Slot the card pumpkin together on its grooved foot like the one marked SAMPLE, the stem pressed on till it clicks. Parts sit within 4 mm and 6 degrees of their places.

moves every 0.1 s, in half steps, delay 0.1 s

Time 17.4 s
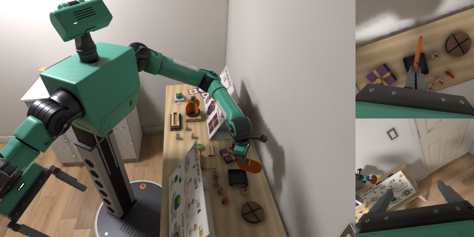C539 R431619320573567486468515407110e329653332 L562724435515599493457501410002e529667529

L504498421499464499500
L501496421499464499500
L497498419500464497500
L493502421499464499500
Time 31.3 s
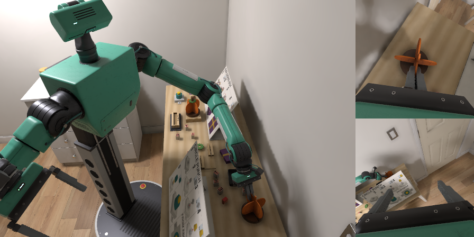C539 R431619320573567486468516407110e330653332 L561736396518586453406501465002e527671511

L499504504
L499508501
L499510501
L497508503
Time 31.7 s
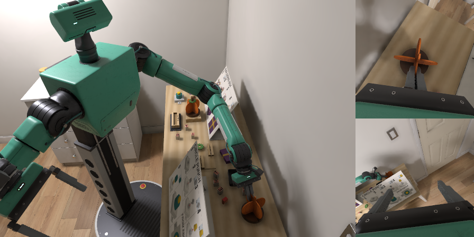C539 R431619320573567486468516407110e330653332 L561737396518587453406501466002e527671511

L499508504
L500506503
hold
L499502501
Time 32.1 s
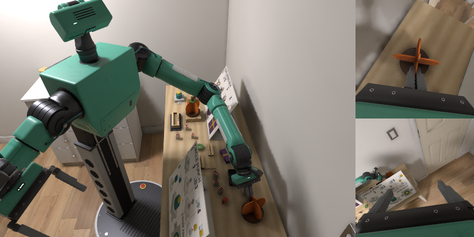C539 R430619320573567486468516407110e330653332 L561739397518586453406501466002e526672510

hold
hold
L500498503
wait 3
L499498501500500500528
hold
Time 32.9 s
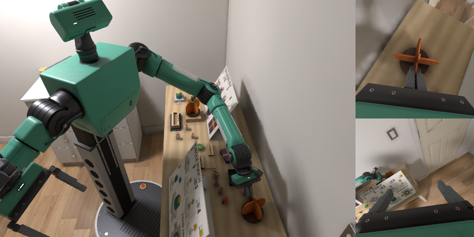C539 R431619320573567486468516407110e329653332 L561739397518587453406501466002e526672510

hold
L500498503
L500488503
L499464501
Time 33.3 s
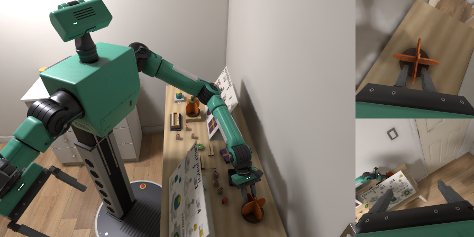C539 R431619320573567486468516407110e330653332 L561739396518587453406501466030e526672510

L494440508
L485428528
L475440552
L462470573499502501500
